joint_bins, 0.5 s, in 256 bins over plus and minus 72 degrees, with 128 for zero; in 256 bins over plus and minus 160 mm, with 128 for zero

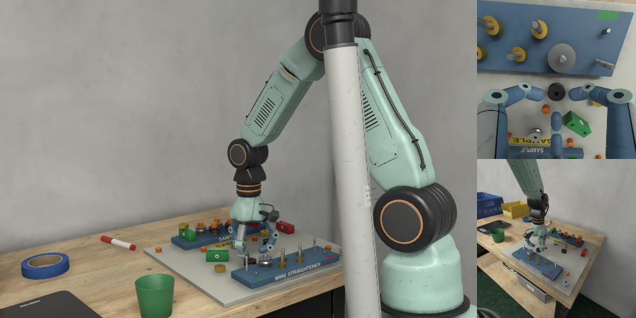R joints -13 14 122 -2 36 -49, 373 88 40, -1 1 -100, 46 89 0, 41, tips 0 -28 132, 25 14 132, -25 14 132. Torso joints 271. Base. Camera -599 803 509, 80 -57 -19, -58 -81 -2

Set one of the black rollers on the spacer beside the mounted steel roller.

127 130 129 126 126 132 73 128 128 128 128 128 128 128 128 128 128 128 128 128
